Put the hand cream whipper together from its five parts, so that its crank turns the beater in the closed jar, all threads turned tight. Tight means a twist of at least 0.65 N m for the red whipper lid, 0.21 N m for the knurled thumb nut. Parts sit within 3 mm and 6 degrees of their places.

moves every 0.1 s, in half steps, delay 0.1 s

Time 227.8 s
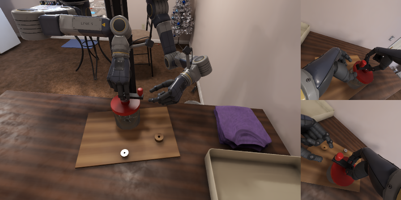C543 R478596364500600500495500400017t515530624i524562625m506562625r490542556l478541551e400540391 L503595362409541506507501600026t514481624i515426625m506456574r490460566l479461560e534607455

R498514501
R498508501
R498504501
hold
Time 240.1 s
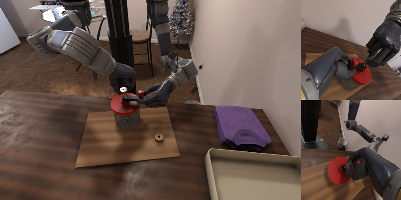C543 R475590364500600500566500575022t516528624i525564626m506564625r490543556l478542551e405555390 L491600363409541503504500600007t515469624i516439625m506456570r490460562l479461557e529612459

Lm500500497r500500497l500500498
hold
Lm500500497r500499497l500500498
hold
Lm500500497l500499498
hold
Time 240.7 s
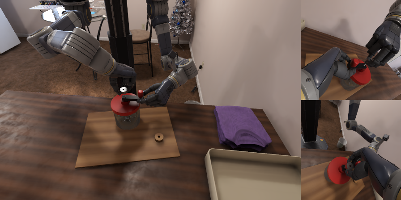C543 R475590364500600500566500575022t516528624i525564626m506564625r490543556l478542551e405555390 L491600363409541503504500600007t515469624i516439625m506456565r491459557l479460553e529612459

Lm500499498r499499499
hold
Lr499499499l500499499
R500500503
R500504503
R500508506 Lr500498500
R500514506
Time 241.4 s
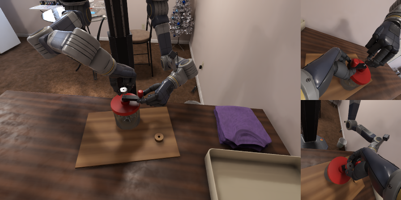C543 R475590364500600500566500575022t516528624i525564626m506564625r490543556l478542551e405556391 L491600363409541503504500600007t515469624i516439625m506455563r490458556l478458551e529612459

R500516503
R500516503
R500512503
R500506503
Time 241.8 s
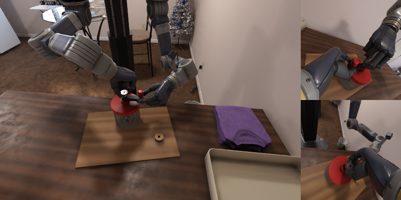C543 R476594364500600500566500575022t516528624i525564626m506564625r490543556l478542551e405557391 L491600363409541503504500600007t515469624i516439625m506455563r490457556l478458551e529612459

L500496503
R498500504
hold
hold
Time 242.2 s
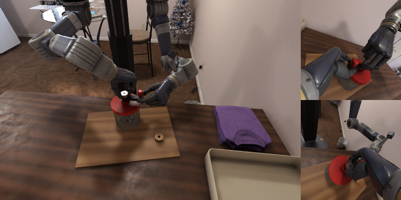C543 R475595364500600500566500575022t516528624i525564626m506564625r490543556l478542551e405558391 L491600363409541503504500600007t515469624i516439625m506455563r490457556l478458551e529612459

R498500501500524500500
R498500501500552500500e447514509
R498500501500576500500
R498500501500594500500
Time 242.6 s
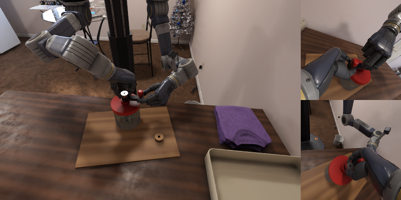C543 R476595364500600500579500561022t515528624i525564626m506564625r490543556l478542551e399560392 L491600363409541503504500600007t515469624i516439625m506455563r490457556l478458551e529612459

R498500501500600500500e419506525 L500500503
R498500501499598498500t503520494i497488496
R500500503499592498500
R500500503500588500500
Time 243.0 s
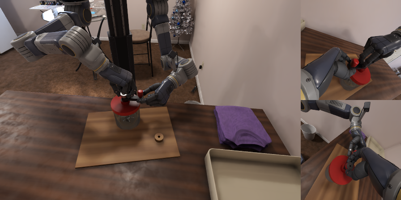C543 R475595364500600500600500493022t515528624i524564626m506564625r490543556l478542551e382561397 L491600363409541503504500600007t515469624i516439625m506455563r490457556l478458551e529612459

R500500503500586500500e494478500
R500500503500586500500
R500500503500588500500
R500500500500594500500
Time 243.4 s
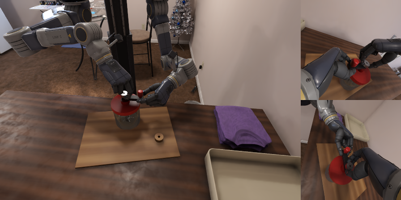C543 R475595364500600500568500427022t516528624i524564625m506564625r490543556l478542551e381555396 L491600363409541503504500600007t515469624i516439625m506455563r490457556l478458551e529612459

R500500500500600500500e577476473
R500500503500604500500
R500500503500604500500e598486479
R500502503501604502500e602472486 Le502500499
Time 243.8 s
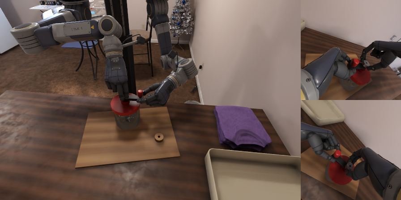C543 R475595364500600500508500400022t516527624i524564625m506564625r490543556l478542551e394552392 L491600363409541503504500600007t515469624i516439625m506455563r490457556l478458551e529612459

R500502503500602503500t501521493i499489496m499491497e604444495
R500502503500602503500e595430506
R500502503500598500500e588436514
R497500503500582500500e570450517
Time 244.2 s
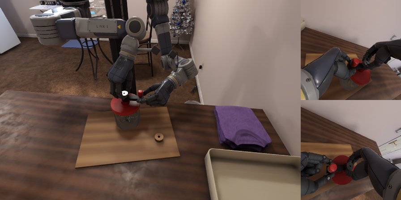C543 R475595364500600500435500424022t516527624i524563625m506564625r490543556l478542551e416541391 L491600363409541503504500600007t515469624i516439625m506455563r490457556l478458551e529612459

R497500503500560500500e551462517
R498500501500530500500 Lt506460479i508538479
R498500501502508499500
hold
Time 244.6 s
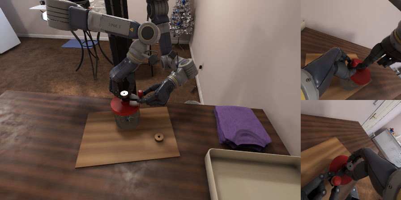C543 R475595364500600500408499462022t515527624i525563625m505564625r490543556l478542551e427533394 L491600363409541503504500600007t515468624i515438625m506455563r490457556l478458551e529612459

R497500503500500500500
hold
Rt501515496i498493498m500494498
R498500501500496500500t500504499i499498499m500498499e501494502
R498500501500488500500t500499500i500501500m500501500e498482504
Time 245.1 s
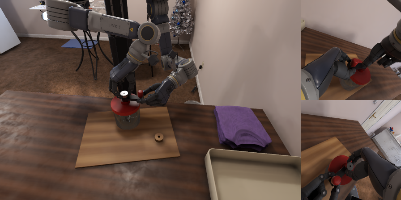C543 R475595364500600500408500462022t515527624i525564625m505564625r490543556l478542551e427533394 L491600363409541503504500600007t516468624i515438625m506455563r490457556l478458551e529612459

R500500503500470500500t500498500i501502500m500502500e485474505
R500500503500448500500t500497500i501503500m500504500
R498500501500424500500t500496500i500505500m500506500r500500501
R498498501500406500500t500495500i499506500m500507500r500499502l500499501
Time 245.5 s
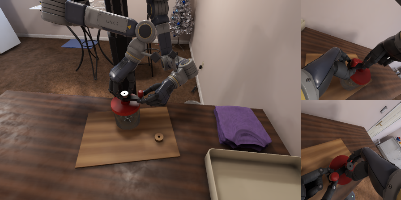C543 R475595364499600500424500435028t515524624i525567625m505567625r490543556l478542551e419527394 L491600363409540503504500600007t516468624i515438625m506455563r490457556l478458551e529612459

R497496503500400497500t500498500r500498506l501498505
R498496504500400497500m501502500r500499504l500499504e403486507 Lt506462480i509539478
R500498503500398500500r500499506l500500504
R501498502500400500500i500501500r500499505l501499504e404508514
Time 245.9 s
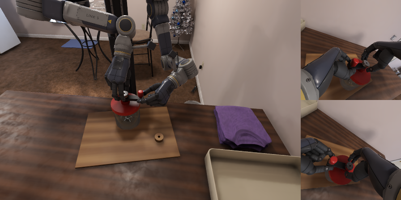C543 R475595364500600500491500400037t515521624i524572625m506573625r490541561l478540555e399524395 L491600363409541503504500600007t516468624i515438625m506455563r490457556l478458551e529612459

R500498503500406497500
R500498503500410497500r500500502l501499503
R498498501500418500500e437534512
R499498498500424500500
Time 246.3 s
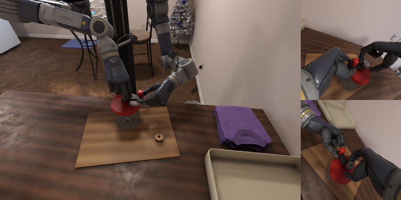C543 R475595365499600500559501419037t515521624i524573625m506573625r490540566l479539559e382529399 L491600363409541503504500600007t517468624i515438625m506455563r490457556l478458551e529612459

R502498499500426497500e467554502
R501498502500428497500
R500498500500428500500e497590490
R498500501500424500500
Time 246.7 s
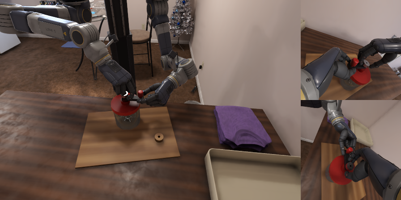C543 R475595364500600500593500463037t515521624i524573625m506573625r490540566l479539560e377544398 L491600363409541503504500600007t517468624i515438625m506455563r490457556l478458551e529612459

R500502503500416500500
R501500502498410501500
R503500503498404501500e582518472 Lt504462480
R501500504498402501500
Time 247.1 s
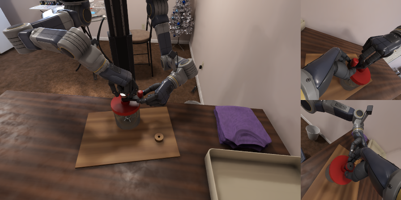C543 R475595364500600500596500527037t515521624i524573625m506573625r490540566l479539560e389554393 L491600363409541503504500600007t517468624i515438625m506455563r490457556l478458551e529612459

R500498503500416500500e591492480
R500496503500438500500
R500498503498466501500
hold
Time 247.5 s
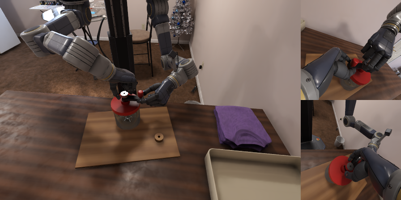C543 R476595364501600501567499575037t515521624i524573625m506573625r490540566l479539560e403553391 L491600363409541503504500600007t516468624i515438625m506455563r490457556l478458551e529612459

hold
Rt500504500i500497500m500496500
R500498503t500505500i500491500
Ri500496500m500496500
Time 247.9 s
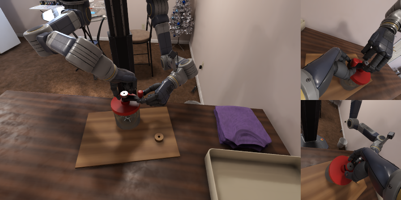C543 R475595364500600500565500576036t515522624i524572625m506572625r490540566l479539560e404553391 L491600363409541503504500600007t516468624i515438625m506455563r490457556l478458551e529612459

Rt499504500i500496500m500496500
Rt499499500i500497500m500496500
Rt500506498i499497499m500498499
Rt502523493i498491497m499491496r500500498l500500498
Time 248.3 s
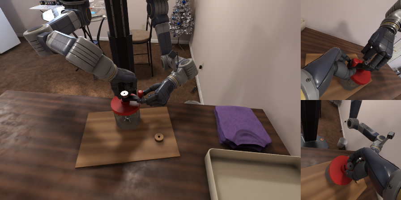C543 R475595364500600500565500576027t515525624i524566625m506567625r490540566l479539560e403553391 L491600363409541503504500600007t516468624i515438625m506455563r490457556l478458551e529612459

Rt504537485i497485495m499485493r500500497
R500498503500504500500t504537484i498482494m499483493l501500497
R500498503500524500500t504536484i498481494m500482493r500500497
R501498502500548500500t503534485i497482494m500483493r500500497l501501497e453504506
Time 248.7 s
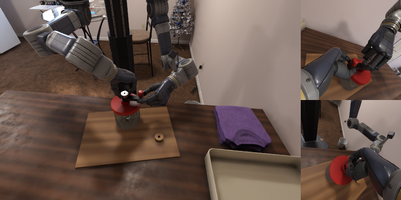C543 R475595364500600500568500573021t516529624i524564625m506566624r490540563l479539557e401553391 L491600363409541503504500600007t516468623i515438625m506455563r490457556l478458551e529612459

R501498502500574500500t502530487i497486495m500485493
R501500502499594498500t502525490i497489496m499488495r500500497l500500498e415500520 Lt504462481i508540477
R500500500499600498500t501518494i499492497m499492497l500500498
R500498500499598498500t500512497i499496499m500495499r500501497l500500498e437456522 Le499498496
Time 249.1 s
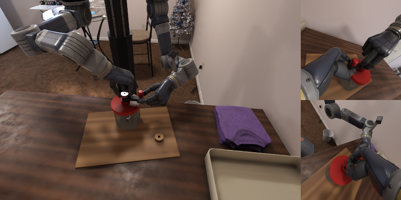C543 R475595364499600500598501521022t516528624i524564625m506565624r490540560l479540554e383552395 L491600363409541503504500600007t515468624i516438625m506455563r490457556l478458551e529612459

R503498500499590498500i499495499m500494498l500501498e460430518
R503498500499580498500t500514497i499494499r500501498
R502500499502574499500t501516495i499493498m500493497r500501499l500501499
R499500498502574499500t501519495i498492498m500492497l500501499
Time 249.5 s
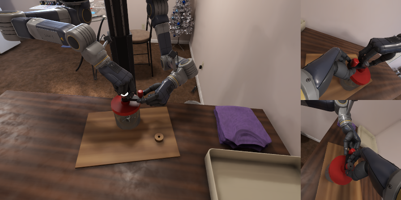C543 R476595364499600500590500457023t515527624i524564625m506566625r490541557l478541552e378537398 L491600363409541503503500600007t516468624i516438625m506455563r490457556l478458551e529612459

R500500500500574500500t501516496i498494498m500493498r500501499e523478493
R500500500500578500500t502520494i498492498m499491497r499501499e534520481
R499500498500588500500r499501499
R499500498500596500500
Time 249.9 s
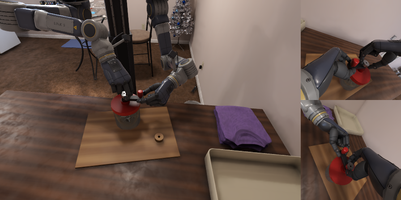C543 R476595364500600500558500419023t515528624i524564625m506566625r490542556l478541551e382535397 L491600363409541503503500600007t516468624i516438625m506455563r490457556l478458551e529612459

R499500498498602501500t502519494r500501500
R496500498498604501500e603488482
R496500498500604503500t501518494m500493497e603484491
R496500501501604502500i499493498
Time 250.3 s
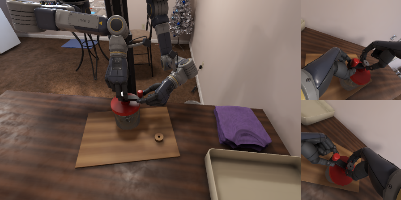C543 R476595363501600500477500403022t515527624i524564625m506565625r490543556l478541551e406532392 L491600363409541503503500600007t516468624i516438625m506455563r490457556l478458551e529612459

R494500502501604502500i499494498e598498503
R494500502501598502500t501520494i499493497m500493497e592472516
R495500504501582502500t502522493m500492497e574474518
R495498504501558502500t502523493i499492498m500491497e551486514
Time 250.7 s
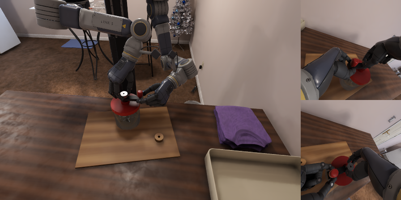C543 R475595363500600500421500438022t514527624i524563625m506565624r490543556l478541551e421530394 L491600363409541503504500600007t516468624i516438625m506455563r490457556l478458551e529612459

R495498504500530500500t503525492i498491498
Ri498491497m500490496
Rt503523492i498492497
Rt503521494i499493498m500491497
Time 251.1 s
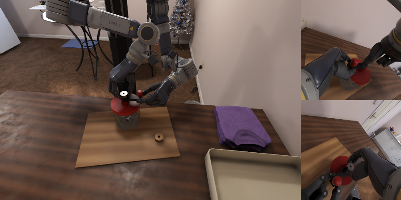C543 R475595363500600499408500462022t514527624i523563625m506565625r490543556l478541551e428528395 L491600363409541503504500600007t516468624i516438625m506455563r490457556l478458551e529612459

R497500503503498500500t502514496i499495498m500494498
R497500503503496500500t500503500i500499500m500499500
R496500501502488499500t500499500i500501500m500501500
R497500503500468500500t500498500i500502500m500503500e482486500
